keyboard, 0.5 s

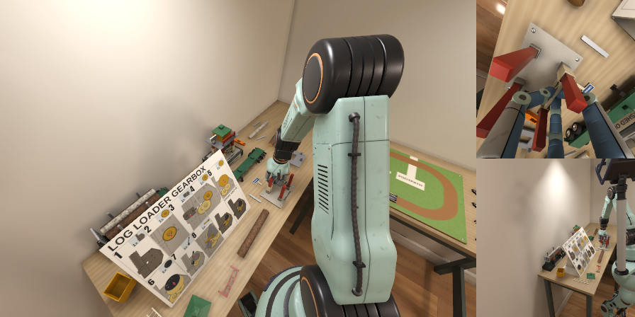R 157 662 464, -3 100 3, -80 -4 59, 0, tips 0 -9 146, 6 4 146, -5 3 146. Base. Camera 719, 0 74 67, 100 0 0

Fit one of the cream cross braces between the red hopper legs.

> f2 z15 thumb 0 -20 5 index 21 13 9 middle -22 13 9
